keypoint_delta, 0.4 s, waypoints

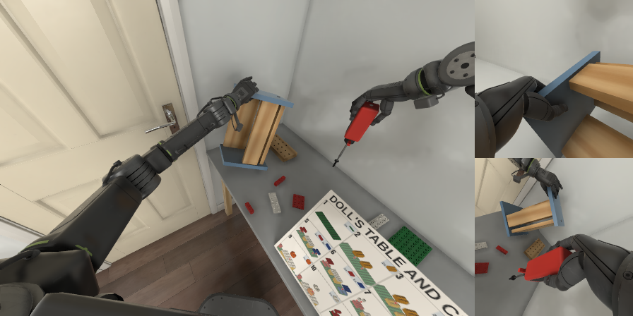R 354 276 403, 10 99 9, -54 -3 84, 37, tips 9 19 104, 27 65 108, 9 72 108, -12 59 104, -23 56 92. L 54 315 629, 26 44 86, -66 73 -18, 8, tips 26 -33 104, 19 -58 108, 2 -50 107, -10 -45 102, -25 -78 91. Base. Camera 1439, 0 73 68, 100 0 0

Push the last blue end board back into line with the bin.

R499499499493499514509499488t505532488i497490499m497477494r500498499l500500500 L430552427527443518511450508t495470483i499507498m502507497r500501499l500500500 B500500500
